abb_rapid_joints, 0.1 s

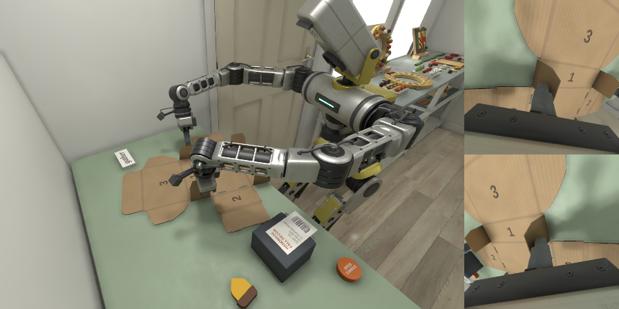R joints 92 37 -94 62 112 -78 25, 573 -201 59, 2 37 -93, -4 -93 -37, 0. L joints 90 14 -93 51 110 -77 32, 583 40 58, -2 -37 -93, -4 -93 37, 0. Torso joints 324. Base. Camera 688 545 580, -30 -73 -61, -93 37 1
T_ROB_R: MoveAbsJ [91.6,36.5,-94.2,62.0,112.2,-77.8,25.1], vmax, fine, tool0;
T_ROB_R: g_MoveTo 0.0;
T_ROB_L: MoveAbsJ [90.5,13.7,-92.5,50.7,110.1,-76.5,32.1], vmax, fine, tool0;
T_ROB_L: g_MoveTo 0.0;
Set_torso [323.6];
Set_base [0.0,0.0,0.0];

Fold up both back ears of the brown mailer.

T_ROB_R: MoveAbsJ [91.9,32.0,-96.8,62.5,108.7,-76.5,30.1], vmax, fine, tool0;
T_ROB_R: g_MoveTo 0.1;
T_ROB_L: MoveAbsJ [91.2,6.9,-97.1,45.8,109.6,-76.2,34.1], vmax, fine, tool0;
Set_torso [326.5];
